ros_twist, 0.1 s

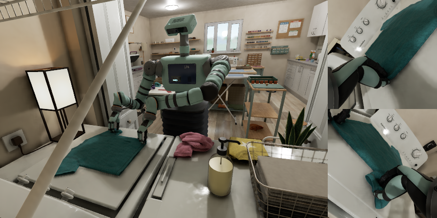R 422 -319 26, 0 -1 -100, 100 0 0, 19, tips 12 23 104, 18 55 105, 4 53 105. L 473 -94 25, 1 0 -100, -99 14 -1, 8, tips 13 -31 105, 18 -51 106, 4 -51 105. Base. Camera 1094 303 470, -86 -38 -35, -38 92 -6

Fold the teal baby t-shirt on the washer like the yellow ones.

right_twist: {linear: {x: 0.000, y: 0.000, z: 0.000}, angular: {x: 0.00, y: 0.00, z: 0.00}}
right_gripper: {position: 0.011}
right_thumb: {thumb_x: 0.000, thumb_y: 0.000, thumb_z: 0.000}
right_index: {index_x: 0.000, index_y: -0.012, index_z: 0.000}
right_middle: {middle_x: 0.000, middle_y: -0.016, middle_z: 0.000}
left_twist: {linear: {x: 0.000, y: 0.000, z: 0.000}, angular: {x: 0.00, y: 0.00, z: 0.00}}
left_gripper: {position: 0.000}
left_thumb: {thumb_x: 0.001, thumb_y: -0.019, thumb_z: 0.001}
left_index: {index_x: 0.000, index_y: 0.016, index_z: 0.000}
left_middle: {middle_x: 0.000, middle_y: 0.014, middle_z: 0.000}
cmd_vel: {linear: {x: 0.000, y: 0.000}, angular: {z: 0.00}}
